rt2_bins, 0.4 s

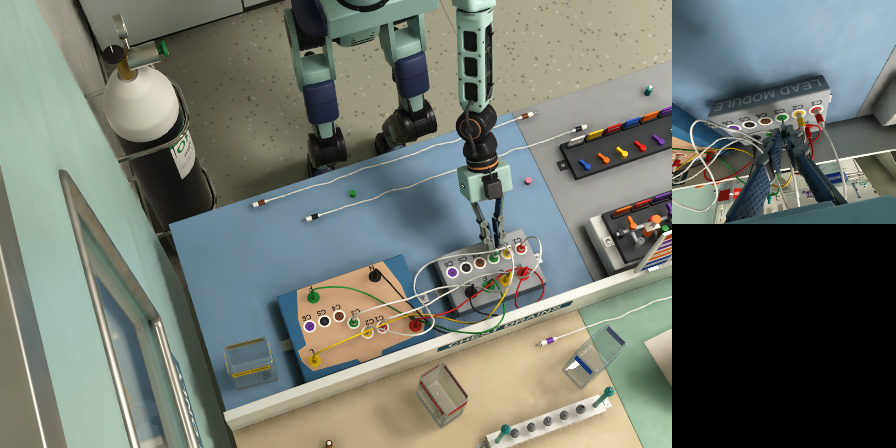R 688 72 939, 65 -2 -76, -2 100 -5, 10. Base. Camera 1317 -436 2838, -38 10 -92, 31 95 -2

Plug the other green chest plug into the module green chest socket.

0 128 129 121 126 128 128 255 128 128 128
